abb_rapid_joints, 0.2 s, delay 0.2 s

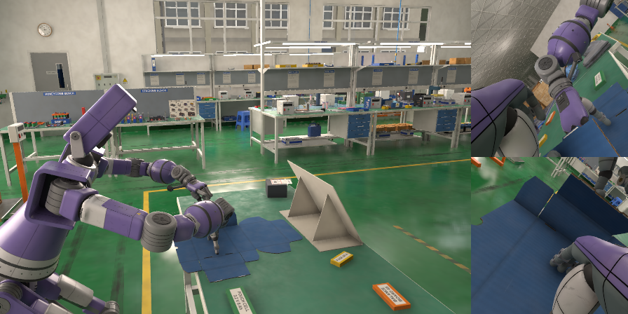R joints 101 31 -78 74 105 -62 -59, 561 -47 15, 1 3 -100, -3 100 2, 96, tips 16 -10 122, 21 106 124, 4 107 125, -13 107 122. L joints 93 54 -68 106 109 -24 -54, 556 53 139, 41 -45 -79, -17 82 -55, 29, tips 16 -16 107, 16 -77 107, 6 -44 74, -10 -40 66. Torso joints 346. Base. Camera 332 -1288 691, 25 94 -24, 97 -26 -2
T_ROB_R: MoveAbsJ [101.5,30.8,-78.3,74.2,104.6,-62.3,-58.7], vmax, fine, tool0;
T_ROB_R: g_MoveTo 96.0;
T_ROB_R: Set_thumb [16.0,-10.2,122.3];
T_ROB_R: Set_index [21.2,106.4,124.0];
T_ROB_R: Set_middle [4.0,106.5,125.0];
T_ROB_R: Set_ring [-12.5,106.7,121.6];
T_ROB_L: MoveAbsJ [92.6,54.2,-68.4,106.4,109.4,-24.4,-53.9], vmax, fine, tool0;
T_ROB_L: g_MoveTo 29.2;
T_ROB_L: Set_thumb [16.5,-16.4,106.7];
T_ROB_L: Set_index [16.0,-77.5,107.2];
T_ROB_L: Set_middle [5.8,-43.8,74.4];
T_ROB_L: Set_ring [-9.9,-40.2,66.1];
Set_torso [346.4];
Set_base [0.0,0.0,0.0];

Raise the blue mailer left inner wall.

T_ROB_R: MoveAbsJ [103.0,34.7,-78.3,80.9,100.5,-59.5,-50.5], vmax, fine, tool0;
T_ROB_R: Set_thumb [16.0,-8.3,122.5];
T_ROB_R: Set_index [21.2,106.5,124.2];
T_ROB_R: Set_middle [3.4,106.2,126.4];
T_ROB_R: Set_ring [-12.6,106.7,121.6];
T_ROB_L: MoveAbsJ [97.9,55.4,-68.3,108.2,107.9,-27.4,-47.3], vmax, fine, tool0;
T_ROB_L: Set_thumb [16.4,-16.1,106.5];
T_ROB_L: Set_index [15.8,-77.6,107.3];
T_ROB_L: Set_middle [5.8,-43.9,74.5];
T_ROB_L: Set_ring [-9.9,-40.2,65.4];
Set_base [-0.1,0.1,0.0];
